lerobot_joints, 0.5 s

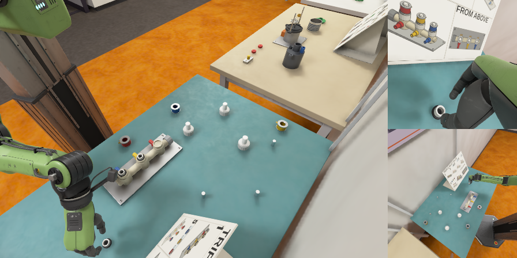R joints 3 35 95 -86 72, 449 -461 49, 0 0 -100, 34 -94 0, 15, tips 15 26 124, 15 68 125, 6 44 74, -10 41 66. Torso joints 814. Base. Camera 741 -488 641, -22 59 -77, 95 31 -4
{"j1.pos": 3.3, "j2.pos": 34.9, "j3.pos": 94.7, "j4.pos": -85.9, "j5.pos": 72.1, "grip.pos": 16, "thumb_x.pos": 14.7, "thumb_y.pos": 25.7, "thumb_z.pos": 124.0, "index_x.pos": 15.1, "index_y.pos": 68.4, "index_z.pos": 125.4, "middle_x.pos": 5.8, "middle_y.pos": 43.5, "middle_z.pos": 74.0, "ring_x.pos": -10.1, "ring_y.pos": 40.5, "ring_z.pos": 65.8, "t1.pos": 814.4, "forward.pos": 0.0, "left.pos": 0.0, "turn_left.pos": 0.0}

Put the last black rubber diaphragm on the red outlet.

{"j1.pos": 1.2, "j2.pos": 33.9, "j3.pos": 90.5, "j4.pos": -75.9, "j5.pos": 67.9, "grip.pos": 16, "thumb_x.pos": 15.1, "thumb_y.pos": 25.2, "thumb_z.pos": 124.0, "index_x.pos": 15.4, "index_y.pos": 67.9, "index_z.pos": 125.3, "middle_x.pos": 5.7, "middle_y.pos": 43.8, "middle_z.pos": 74.2, "ring_x.pos": -10.0, "ring_y.pos": 40.5, "ring_z.pos": 65.7, "t1.pos": 814.4, "forward.pos": 0.0, "left.pos": 0.0, "turn_left.pos": 0.0}
